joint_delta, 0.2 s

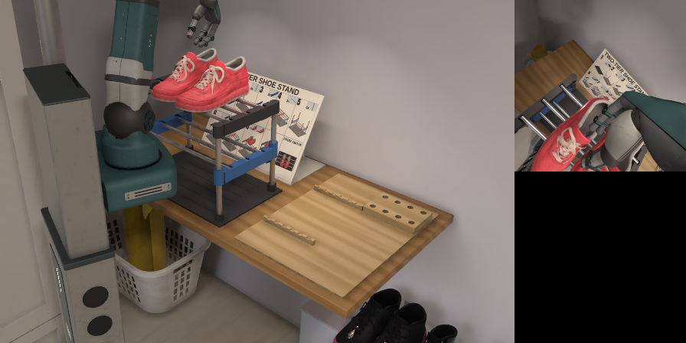R joints -41 12 88 80 19, 372 308 445, -56 -22 -80, 74 30 -60, 35, tips 11 4 124, 24 51 125, 7 56 127. Torso joints 698. Base. Camera -290 -1239 929, 43 76 -48, 88 -48 2

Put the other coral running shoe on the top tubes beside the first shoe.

R500501480520500501t500500500i500500500m500500500 B500500500
